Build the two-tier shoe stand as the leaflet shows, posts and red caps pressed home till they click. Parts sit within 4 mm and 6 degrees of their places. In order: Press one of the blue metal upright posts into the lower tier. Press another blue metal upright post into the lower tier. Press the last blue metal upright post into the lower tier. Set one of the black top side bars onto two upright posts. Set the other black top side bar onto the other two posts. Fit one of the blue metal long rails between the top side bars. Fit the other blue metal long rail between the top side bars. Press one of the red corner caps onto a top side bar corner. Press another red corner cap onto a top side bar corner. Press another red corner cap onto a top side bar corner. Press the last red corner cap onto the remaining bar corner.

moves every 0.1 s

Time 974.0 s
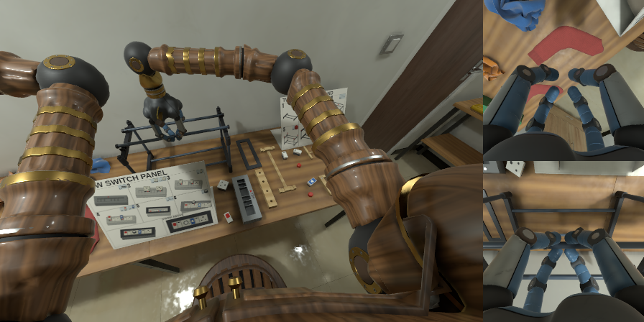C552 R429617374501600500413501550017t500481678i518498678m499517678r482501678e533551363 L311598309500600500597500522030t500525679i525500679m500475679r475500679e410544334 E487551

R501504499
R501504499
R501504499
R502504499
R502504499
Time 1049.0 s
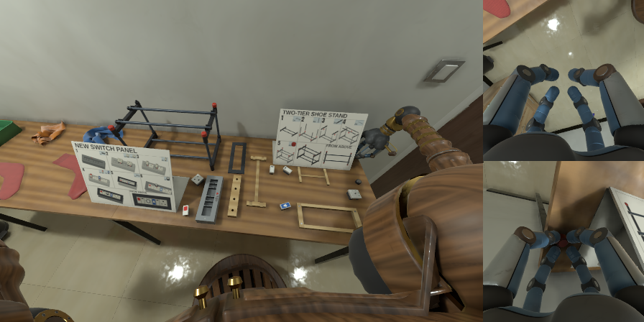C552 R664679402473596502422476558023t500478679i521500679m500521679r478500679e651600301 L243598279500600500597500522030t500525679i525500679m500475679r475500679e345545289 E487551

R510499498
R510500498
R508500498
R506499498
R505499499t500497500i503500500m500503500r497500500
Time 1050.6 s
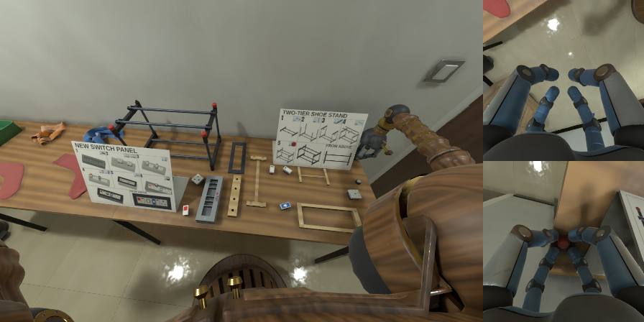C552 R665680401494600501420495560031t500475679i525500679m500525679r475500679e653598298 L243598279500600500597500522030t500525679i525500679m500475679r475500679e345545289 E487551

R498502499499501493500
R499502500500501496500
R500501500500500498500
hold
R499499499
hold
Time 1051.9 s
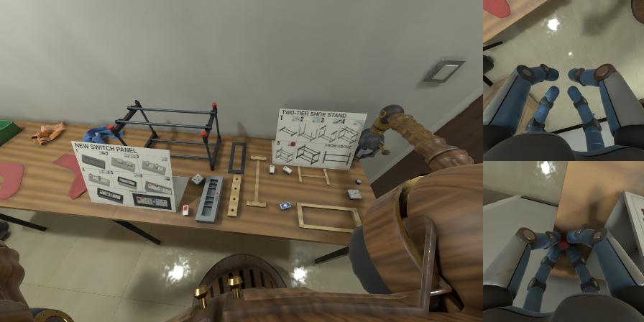C552 R665680401499600500420499560020t500480679i521500679m500520680r480500679e653597298 L243598279500600500597500522030t500525679i525500679m500475679r475500679e345545289 E487551

Rt500501499i498500499m500497499r502500499
Rt500506496i491500495m500489494r510500494
Rt500512492i483500489m500481488r518500489
Rt500516491i478500487m500477485r522500486
Rm500478486r521500487
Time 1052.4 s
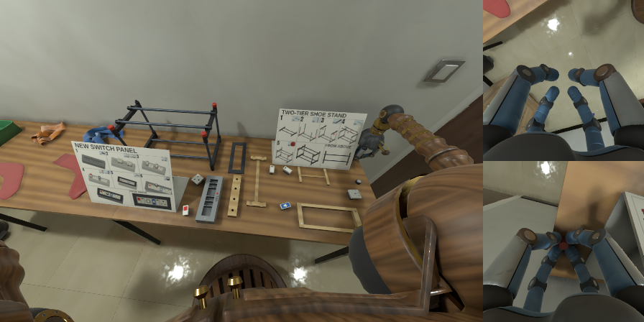C552 R665681401499600500420499560017t500482678i519499678m500518679r482500678e653597298 L243598279500600500597500522030t500525679i525500679m500475679r475500679e345545289 E487551

Ri480501488m500479487
hold
hold
R503495498
R505489497500500499500
R507480494
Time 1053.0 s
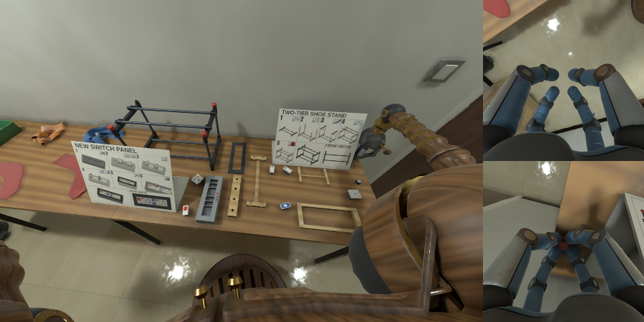C552 R666678400500600500420500560016t500482678i519500678m500518679r482500678e654596297 L243598279500600500597500522030t500525679i525500679m500475679r475500679e345545289 E487551

R507473491
R506466485500498500500e509484488
R503460482500497500500e511479484
R501456479500495500500e511478482
R498455477499492501500e510478481
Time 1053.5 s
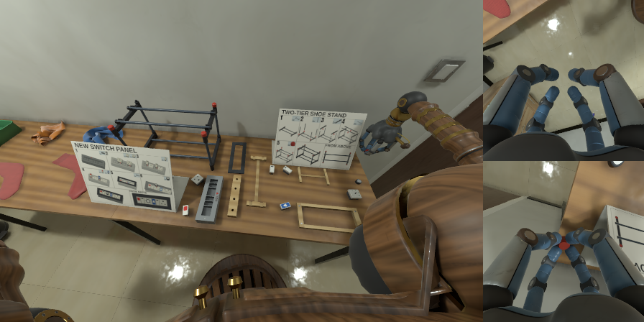C552 R668659393501600501417501556016t500482678i519500678m500518679r482500678e660587288 L243597279500600500597500522030t500525679i525500679m500475679r475500679e345545289 E487551

R495455476499490501500e509477481
R493455477499488501500
R491455478499486501500
R488456479499484501500
R485458481499483500500e504477488
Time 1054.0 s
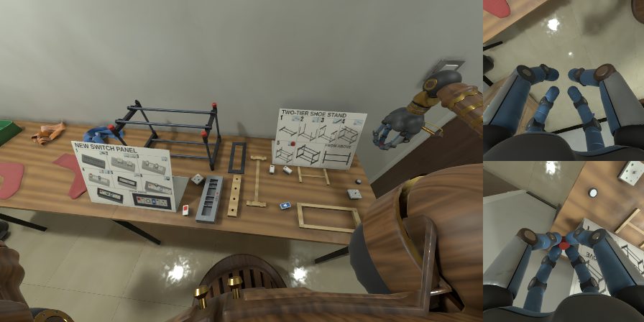C552 R663635381501600500406501535016t500482678i519500678m500518679r482500678e664575277 L243597279500600500597500522030t500525679i525500679m500475679r475500679e345545289 E487551

R483461483499482501500
R481463485499482501500
R480465487499483501500
R478468489499483501500e500483499
R475470491499482501500e499482502
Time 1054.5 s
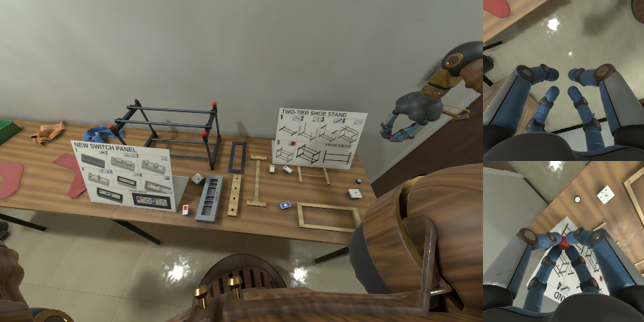C552 R653615373501600500400501502016t500482678i519500678m500518679r482500678e665565271 L243597280500600500597500522030t500525679i525500679m500475679r475500679e345545289 E487551

R471472493500482501500
R468475493500483501500
R464477495499483501500e498486509
R461481496499483501500e496471510
R460486498499484500500e495472512
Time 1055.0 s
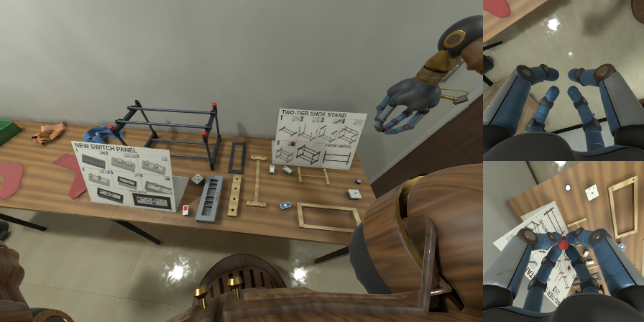C552 R634602371501600500405501469016t500482678i519500678m500518679r482500678e664555273 L243597279500600500597500522030t500525679i525500679m500475679r475500679e345545289 E487551

R461491499500487501500e496487513
R469495500500491501500
R478497500500494501500
R489499500500497501500
hold
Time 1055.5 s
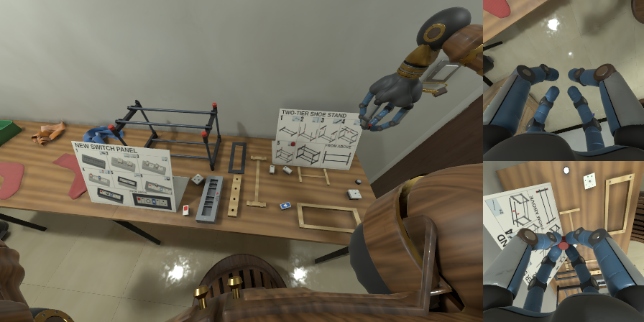C552 R619599371501600500411501454016t500482678i519500678m500518679r482500678e663551278 L243598279500600500597500522030t500525679i525500679m500475679r475500679e345545289 E487551

hold
R501500499500500501500i480500488r520499488
hold
B502505502
B507514506
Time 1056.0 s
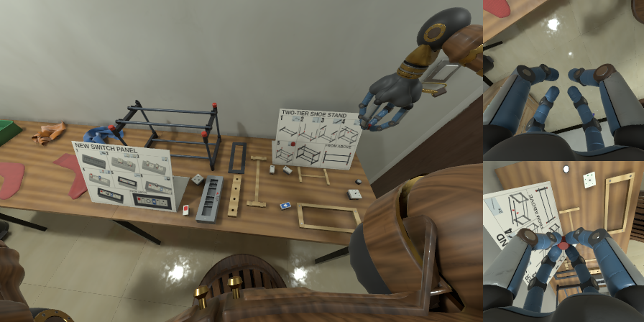C552 R619600371500600500411500454016t500482678i519499678m500518679r482500678e662552279 L243597280500600500597500522030t500525679i525500679m500475679r475500679e344545289 E487551

B512525510
B515534514
B519543517
B522549520
B524554522
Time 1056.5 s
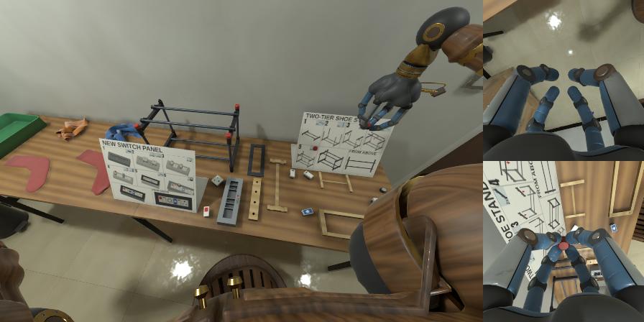C552 R619600371500600500411500454016t500482678i519499678m500518679r482500678e662552279 L243598280500600500597500522030t500525679i525500679m500475679r475500679e345546289 E487551

B525557523
B526559524
R500499498 B526559524
B526558524
B524554522
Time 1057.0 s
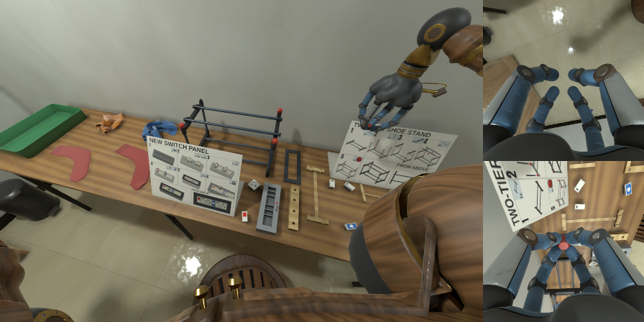C552 R619600371500600500411500454016t500482678i519499678m500518679r482500678e663552278 L244598279500600500597500522030t500525679i525500679m500475679r475500679e346545289 E487551

B521548520
B518541517
B515532513
B511523509
B506513506
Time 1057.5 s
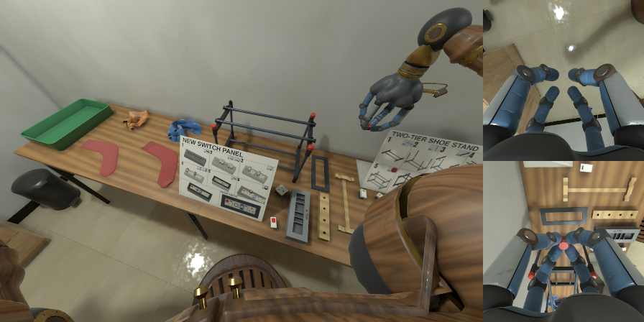C552 R620599370501600500411500454016t500482678i519499678m500518679r482500678e664552278 L244598279500600500597500522030t500525679i525500679m500475679r475500679e347545289 E487551

hold
hold
hold
hold
hold
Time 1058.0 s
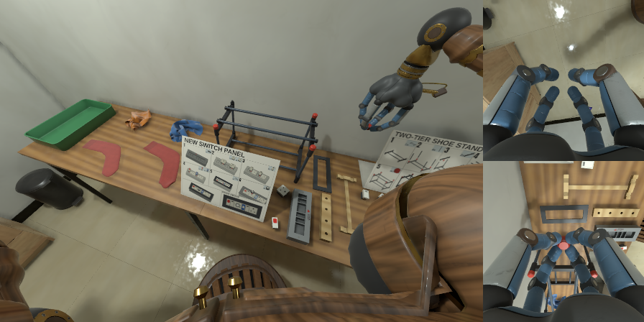C552 R619600371500600500411500454016t500482678i519499678m500518679r482500678e662552279 L243597279500600500597500522030t500525679i525500679m500475679r475500679e345545289 E487551

hold
hold
hold
hold
R491500504
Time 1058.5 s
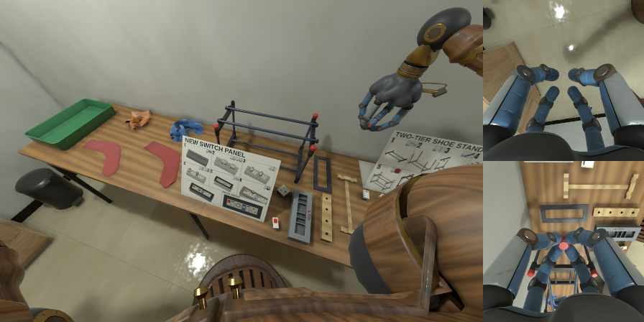C552 R619600371500600500411500454016t500482678i519499678m500518679r482500678e663552278 L243598279500600500597500522030t500525679i525500679m500475679r475500679e345545289 E487551

R479499510
R469499516
R462499520e488493536
R457499522e484491541
R455498522e482493542
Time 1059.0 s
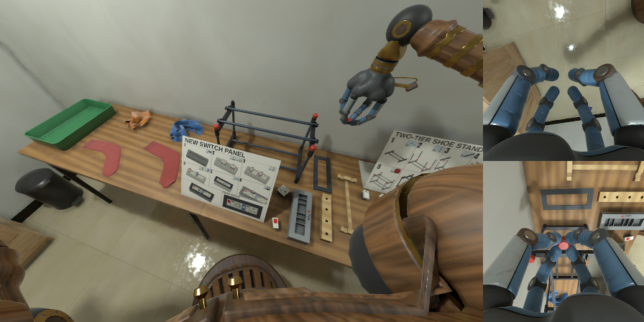C552 R601599380500600500411500454016t500482678i519499678m500518679r482500678e658549295 L243598280500600500597500522030t500525679i525500679m500475679r475500679e345545289 E487551

R455498522e480494542
R456498523e477495543
R455498523e475496542
R455498523e473496541
R455499523e471497540 L501499499
